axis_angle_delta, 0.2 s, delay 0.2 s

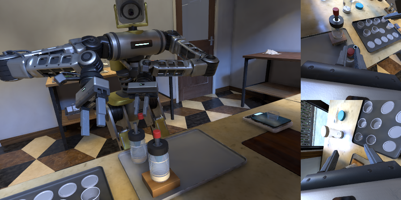R 432 -368 215, 63 -31 -71, -77 -36 -53, 72. L 359 -181 176, 59 -54 -61, -68 -74 0, 20. Base. Camera 890 -473 429, -80 51 -33, 56 83 -8

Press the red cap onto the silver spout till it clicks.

right position: 0.0 0.0 0.0
left position: -1.1 -1.0 0.6; rotation: -0.05 -0.01 -1.00 1.3; gripper: 0.0
base: 0.0 0.0 0.0
